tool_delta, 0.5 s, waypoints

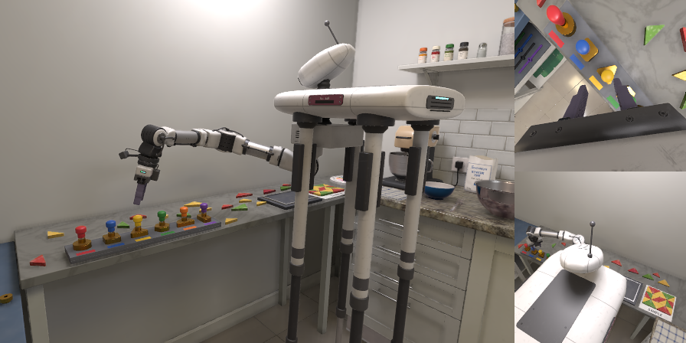R -398 302 1033, -25 97 -6, -17 1 98, 48. Base. Camera 1320, 0 19 98, 100 -2 0

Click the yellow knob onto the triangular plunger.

R500489475500500500512 B500500500
